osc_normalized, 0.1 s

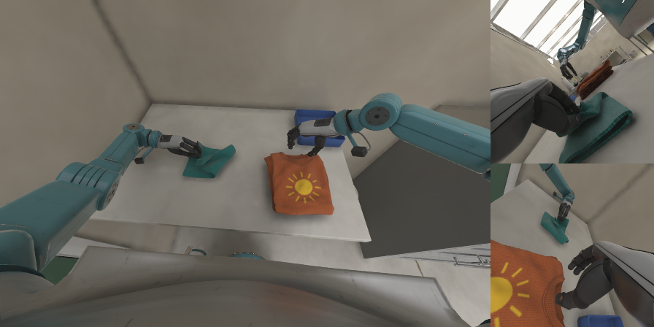R 474 -150 982, 3 7 -100, 42 90 8, 50, tips 15 14 125, 21 80 126, 4 79 126. L 490 232 884, 0 -64 -77, 0 77 -64, 2, tips 15 -43 122, 20 -61 126, 4 -59 125. Base. Head 5 56. Camera 122 6 1401, 56 4 -83, 8 -100 0

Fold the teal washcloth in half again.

[0.000, 0.000, 0.000, 0.000, 0.000, 0.000, -0.05, 0.000, 0.000, 0.000, 0.000, 0.000, 0.000, 0.000, 0.000, 0.000, 0.001, -0.006, 0.015, 0.014, 0.001, 0.000, 1.00, 0.000, 0.000, 0.000, 0.000, 0.000, 0.000, 0.000, 0.000, 0.000, 0.000, 0.000, 0.000, 0.000, 0.000]
